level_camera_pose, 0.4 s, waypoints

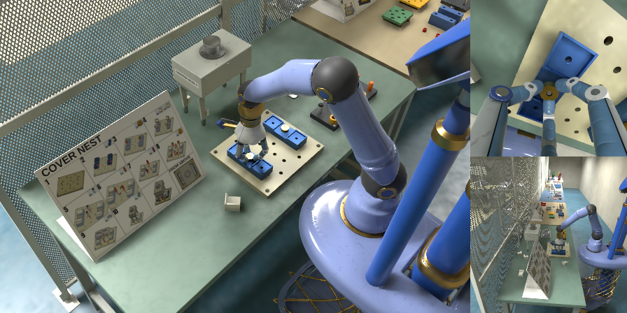R 48 1090 927, 1 100 -3, 71 1 71, 20, tips 0 -17 146, 17 9 146, -16 10 146. Base. Camera 1146, 0 76 65, 100 0 0
R512772482501600497571501571020t500500500i500500500m500500500 B500500500

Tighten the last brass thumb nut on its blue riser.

R512772482500600497578502562004t500525484i468482476m533480475
